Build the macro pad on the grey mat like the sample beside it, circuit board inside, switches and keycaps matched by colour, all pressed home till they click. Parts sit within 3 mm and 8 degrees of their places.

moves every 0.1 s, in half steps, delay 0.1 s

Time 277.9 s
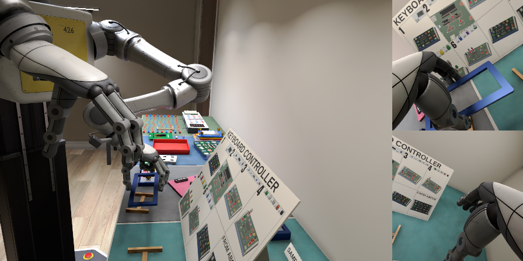C516 R466532338505600500599495487104t509490633i525612635m507613635r489613631e356466320 L470585420505600501401505488070t511493634i526407636m507407635r489454562e501517477

L524390515500512500500e533346497
L527382516500512500500e527324506
Re506502500 L527382516500512500500e520362529
L527382516501510502500
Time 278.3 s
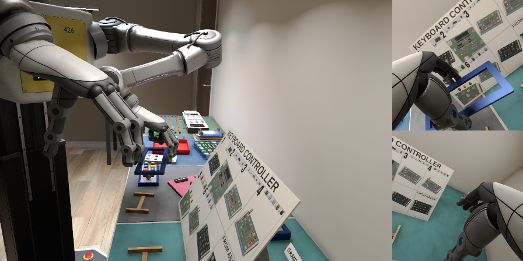C516 R466532338505600500599495487104t509490633i525612635m507613635r489613631e356466320 L474565422506600500400506495070t511493634i526407636m507407635r489454562e506493478

L529384518501512502500
L539392523500516500500
L553408531502524499500
L575440542502534499500
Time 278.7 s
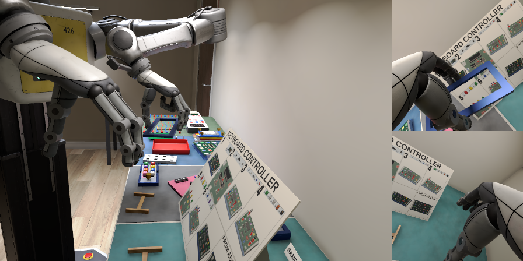C516 R466531338505600500599495487104t509490633i525612635m507613635r489613631e356466320 L483541426505600500400505508070t511493634i526407636m507407635r489454562e510471495

L594472553500544500500e510484666
L605494560498550501500e495496679
L607500561498552501500
L603500562500556500500
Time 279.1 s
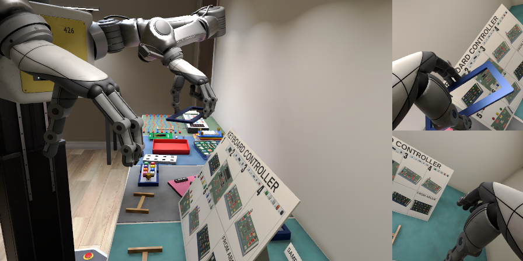C516 R466532338505600500599495487104t509490633i525612635m507613635r489613631e356466320 L501537435504600499407504537070t511493634i526407636m507407635r489454562e511468521

L600500565500560500500
L598502570498564501500
L590502573498568501500e446478607
L570500569498568501500
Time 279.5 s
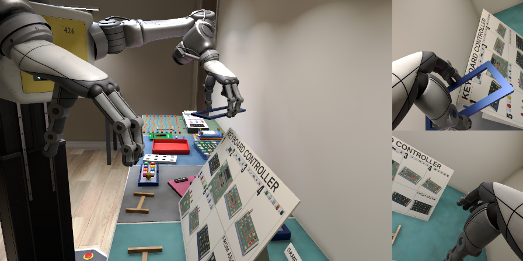C516 R466531338505600500599495487104t509490633i525612635m507613635r489613631e356466320 L521537448502600498431503573070t511493634i526407636m507407635r489454562e502468552

L552498560498564501500
L533498554500562500500
L517498551499562498500
L504498549499562498500e491498511
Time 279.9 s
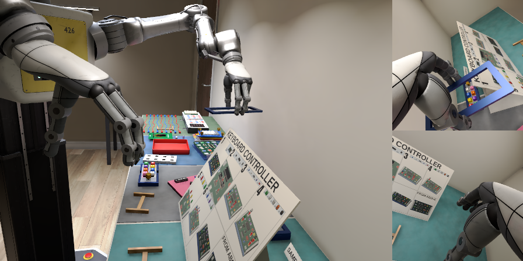C516 R466531338505600500599495487104t509490633i525612635m507613635r489613631e356466320 L531537461501600497476504597070t511493634i526407636m507407635r489454562e493460565

L481498551502568499500e498516511
L459498554503576501500
L433498552503580501500
L409500550503580501500
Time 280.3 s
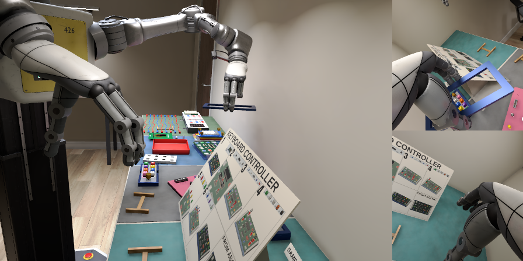C516 R466531338505600500599495487104t509490633i525612635m507613635r489613631e356466320 L527537471501600496520504598070t511493634i526407636m507407635r489454562e491462568

L391500545503576501500
L385500541503570503500
L381500536505564503500e495494504
L380502532505560503500e496492501
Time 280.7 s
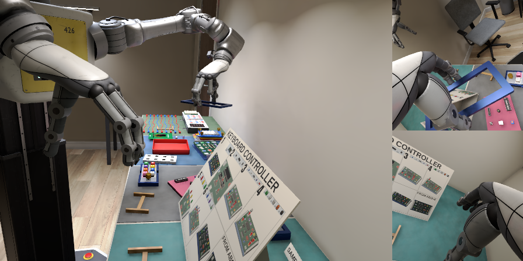C516 R466531338505600500599495487104t509490633i525612635m507613635r489613631e356466320 L506537479499600496565503576070t511493634i526407636m507407635r489454562e488463572

L381508528504556501500e498494501
L382518525503552501500
L392538524503546501500
L404562522503540501500
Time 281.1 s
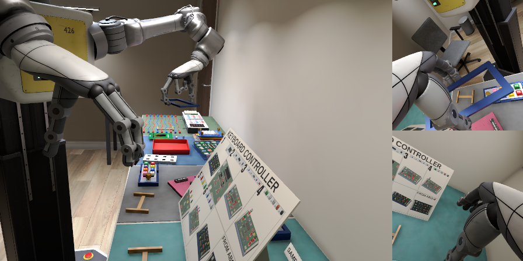C516 R466531338505600500599495487104t509490633i525612635m507613635r489613631e356466320 L480541485499600498590502543070t511493634i526407636m507407635r489454562e487462574

L427586516503530501500
L451602510503520501500e539544466
L465610508501514502500e541546459
L468612506500512500500e540550457
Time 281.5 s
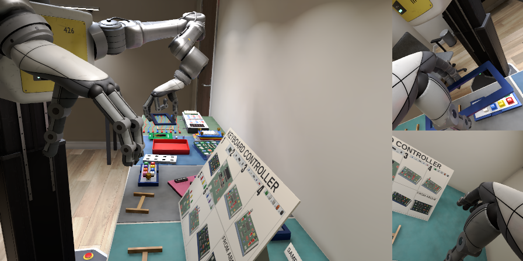C516 R466531338505600500599495487104t509490633i525612635m507613635r489613631e356466320 L469558487498600500596502529070t511493634i526407636m507407635r489454562e492468570

L468612506499512498500
L469612508499512498500
L469610508499510498500
L470606506499510498500e524574464
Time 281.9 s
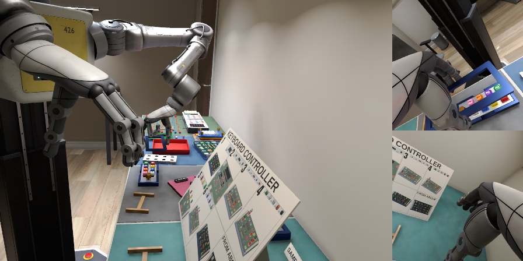C516 R466531338505600500599495487104t509490633i525612635m507613635r489613631e356466320 L463585489498600500598502520070t511493634i526407636m507407635r489454562e501485560

L474590505499508498500
L480566505498506501500
L489536504498504501500
L494512502
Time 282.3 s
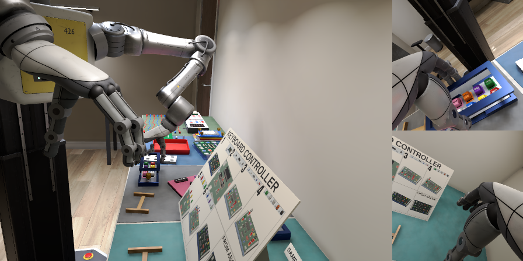C516 R466531338505600500599495487104t509490633i525612635m507613635r489613631e356466320 L459600489498600500599502515070t511493634i526407636m507407635r489454562e503494556

hold
hold
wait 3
L499498498t502492500m499504500
hold
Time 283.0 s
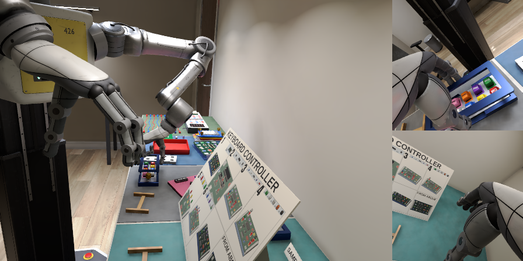C516 R466531338505600500599495487104t509490633i525612635m507613635r489613631e356466320 L459600489498600499599502515070t511493634i526407636m507407635r489454562e503496555

hold
hold
L494518502502498499500
L493536504504498499500
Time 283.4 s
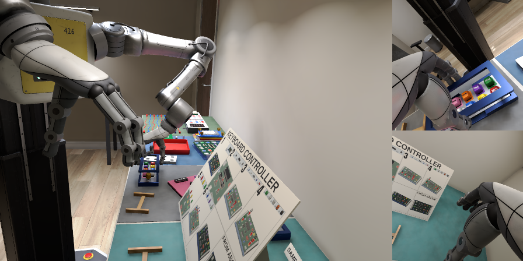C516 R466531338505600500599495487104t509490633i525612635m507613635r489613631e356466320 L459600489498600499599502515070t511493634i526407636m506406635r489454562e503497555

L495538504
L496526501
L498520501
L496518501
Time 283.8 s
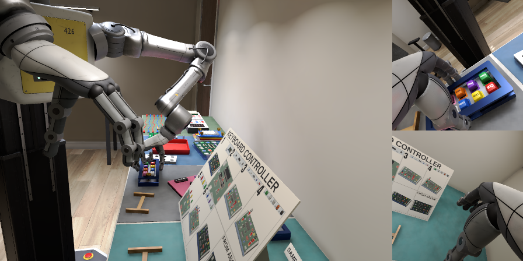C516 R466531338505600500599495487104t509490633i525612635m507613635r489613631e356466320 L458608489498600501599502515070t511493634i526407636m506406635r489454562e504502553

L498512501
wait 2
Lt501495500i500502500m500503500
Lt500498500i500501500m500501500
Lt500501500i500499500m500499500
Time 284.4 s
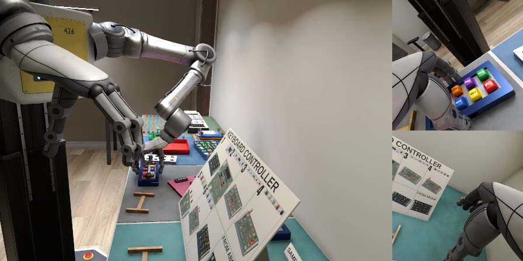C516 R466531338505600500599495487104t509490633i525612635m507613635r489613631e356466320 L458610489498600501599501515073t511494634i526405636m506405635r489454562e504503552

hold
Lt500501500i500499500m500499500
Lt500501500i500499500m500499500
Lt500503500i500497500m500497500
Lt499504500i500496500m500496500
Lt500502500r500501503
Lt500501500m500498500r500501506
L499498503i500499500r500502507
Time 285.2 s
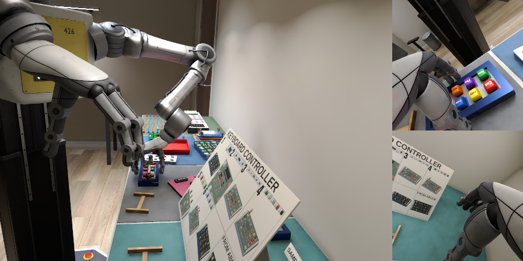C516 R466531338505600500599495487104t509490633i525612635m507613635r489613631e356466320 L458610489498600501599501515080t511498634i526401636m506401635r489455563e503503553

L499492504r500501505
L499486504497502499500r500500503
L501480502r500500502
L501476502
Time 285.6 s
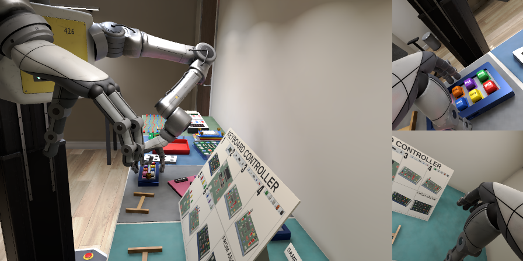C516 R466531338505600500599495487104t509490633i525612635m507613635r489613631e356466320 L459608490499600501599501515081t511498634i526401636m506400635r489456570e503502553

L498482501
hold
hold
hold
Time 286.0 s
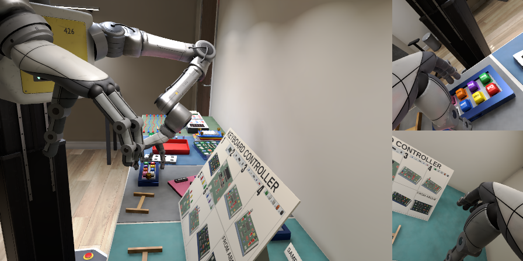C516 R466531338505600500599495487104t509490633i525612635m507613635r489613631e356466320 L459605490499600500599501515081t511498634i526401636m506400635r489457571e503500555

hold
hold
L497500503
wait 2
L498500501
hold
Lt500498500i500501500m500502500
Lt501495500i500505500m500505500
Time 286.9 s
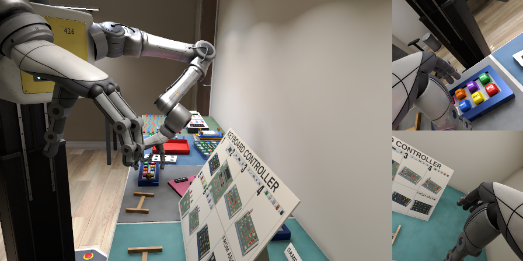C516 R466531338505600500599495487104t509490633i525612635m507613635r489613631e356466320 L459606490499600500599501515081t511498634i526401636m506400635r489457571e503500555

Lt501492500i500508500m500508500
Lt502490500i500510500m500510500
Lt502489500i500510500m500511500
Lt501495500i500505500m500502500
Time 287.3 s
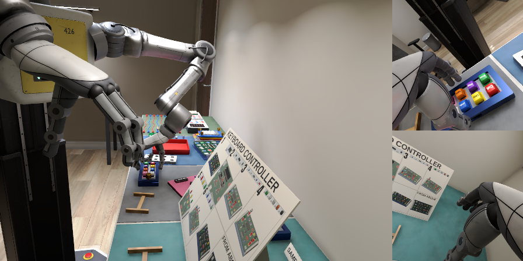C516 R466531338505600500599495487104t509490633i525612635m507613635r489613631e356466320 L459606490499600500599501515065t512490634i526409636m506409635r489457571e503500555

Lt500496500m500502500r500500499
Lt500501500i500501500m500502500r500500501
Lt500498500i500504500m500505500r500500501
Lt500499500i500501500m500501500
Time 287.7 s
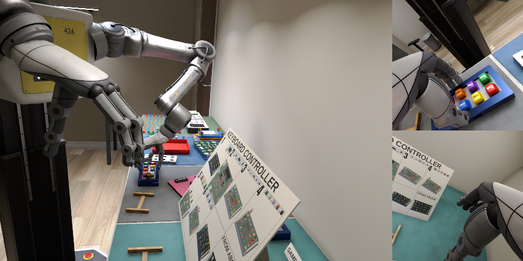C516 R466531338505600500599495487104t509490633i525612635m507613635r489613631e356466320 L459606490499600500599501515053t513484634i526415636m506415635r489457571e503500555

Lt500493499i500503499m500502499r500500498
Lt500498500i500502500m500502500r500500499
Lt500499500
Lt500495500i500504500m500504500r500500498
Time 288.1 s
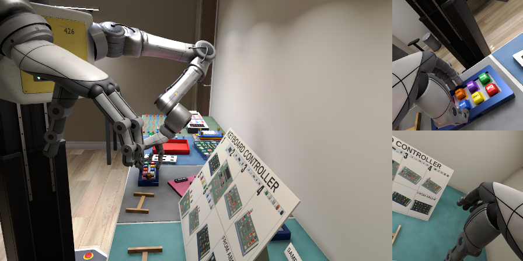C516 R466531338505600500599495487104t509490633i525612635m507613635r489613631e356466320 L459606490499600500599501515045t514480633i526418635m506418635r489457571e503500555

Lt500500501i500501500m501500500r500500501
L498506501t500501500i500499500
L498512501m500498500
L498514501t500501500
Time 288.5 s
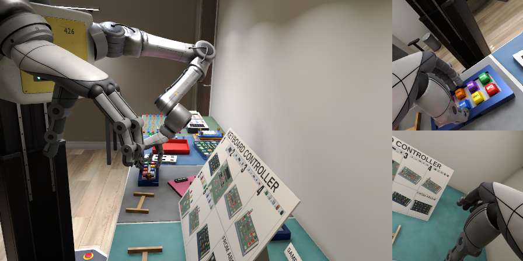C516 R466531338505600500599495487104t509490633i525612635m507613635r489613631e356466320 L459607490499600500599501515044t514480634i526419635m507419635r489457571e503501554

L498512501
L498518501
L499522503e504510488
hold
